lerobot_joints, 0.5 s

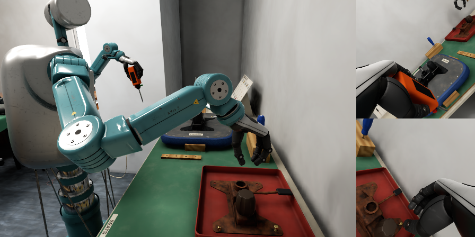R joints -4 64 34 95 57 -75 10, 424 -614 211, -1 -1 -100, 94 -35 0, 20, tips 15 29 124, 24 64 125, 7 64 125. L joints 40 61 -1 131 88 -83 4, 416 253 347, 15 -15 -98, -69 69 -21, 36, tips 16 -22 124, 21 -72 126, 4 -73 125. Torso joints 299. Base. Camera 44 -945 492, 45 83 -32, 87 -49 -5
{"right_j1.pos": -3.6, "right_j2.pos": 63.6, "right_j3.pos": 33.9, "right_j4.pos": 95.2, "right_j5.pos": 57.4, "right_j6.pos": -75.3, "right_j7.pos": 9.9, "right_grip.pos": 21, "right_thumb_x.pos": 15.3, "right_thumb_y.pos": 29.0, "right_thumb_z.pos": 123.9, "right_index_x.pos": 23.8, "right_index_y.pos": 64.5, "right_index_z.pos": 124.9, "right_middle_x.pos": 6.5, "right_middle_y.pos": 64.5, "right_middle_z.pos": 125.2, "left_j1.pos": 39.8, "left_j2.pos": 61.2, "left_j3.pos": -0.7, "left_j4.pos": 130.6, "left_j5.pos": 88.3, "left_j6.pos": -82.5, "left_j7.pos": 4.0, "left_grip.pos": 38, "left_thumb_x.pos": 15.5, "left_thumb_y.pos": -21.6, "left_thumb_z.pos": 124.4, "left_index_x.pos": 21.3, "left_index_y.pos": -72.2, "left_index_z.pos": 125.8, "left_middle_x.pos": 4.4, "left_middle_y.pos": -73.3, "left_middle_z.pos": 125.1, "t1.pos": 299.5, "forward.pos": 0.0, "left.pos": 0.0, "turn_left.pos": 0.0}

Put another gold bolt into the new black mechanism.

{"right_j1.pos": 4.3, "right_j2.pos": 64.8, "right_j3.pos": 22.2, "right_j4.pos": 80.7, "right_j5.pos": 59.5, "right_j6.pos": -65.7, "right_j7.pos": 2.6, "right_grip.pos": 21, "right_thumb_x.pos": 15.0, "right_thumb_y.pos": 28.7, "right_thumb_z.pos": 123.5, "right_index_x.pos": 23.8, "right_index_y.pos": 64.6, "right_index_z.pos": 125.6, "right_middle_x.pos": 6.5, "right_middle_y.pos": 64.7, "right_middle_z.pos": 125.0, "left_j1.pos": 40.0, "left_j2.pos": 61.3, "left_j3.pos": -0.8, "left_j4.pos": 130.5, "left_j5.pos": 88.4, "left_j6.pos": -82.6, "left_j7.pos": 4.1, "left_grip.pos": 22, "left_thumb_x.pos": 19.0, "left_thumb_y.pos": -51.7, "left_thumb_z.pos": 115.3, "left_index_x.pos": 20.3, "left_index_y.pos": -50.3, "left_index_z.pos": 119.4, "left_middle_x.pos": 4.2, "left_middle_y.pos": -65.4, "left_middle_z.pos": 122.6, "t1.pos": 299.6, "forward.pos": -0.1, "left.pos": -0.1, "turn_left.pos": 0.0}
